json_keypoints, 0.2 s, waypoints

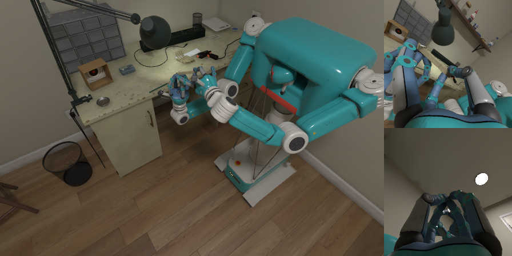R 550 -193 1063, -3 0 100, 15 99 0, 1, tips 0 -9 121, 14 0 124, 0 6 120, -12 0 123. L 494 -162 1079, -16 -99 3, -6 4 100, 4, tips 0 8 123, 75 0 122, 0 -10 122, -76 0 122. Camera 881 372 1540, -37 -52 -77, -82 57 1
{"right": {"points": [553.7, -192.9, 943.2, 548.7, -203.4, 1063.1, 551.9, -182.3, 1063.2], "thumb": [0.0, -8.9, 121.4], "index": [13.7, 0.0, 124.1], "middle": [0.0, 5.8, 119.7], "ring": [-12.3, 0.0, 123.5]}, "left": {"points": [513.6, -43.2, 1076.3, 493.5, -161.2, 1091.5, 495.0, -162.0, 1067.3], "thumb": [0.0, 7.9, 122.9], "index": [75.0, 0.0, 121.7], "middle": [0.0, -9.8, 122.4], "ring": [-75.6, 0.0, 122.0]}}

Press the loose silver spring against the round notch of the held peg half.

{"right": {"points": [552.5, -192.0, 943.3, 547.9, -202.1, 1063.2, 554.0, -182.7, 1063.4], "thumb": [0.0, -9.2, 122.3], "index": [5.1, 0.0, 120.0], "middle": [0.0, 5.1, 119.4], "ring": [-7.6, 0.0, 121.6]}, "left": {"points": [514.2, -44.3, 1075.6, 494.5, -162.4, 1088.7, 495.7, -163.1, 1068.8], "thumb": [0.0, -9.8, 111.2], "index": [75.1, 0.0, 121.6], "middle": [0.0, 13.3, 106.4], "ring": [-75.5, 0.0, 122.1]}}
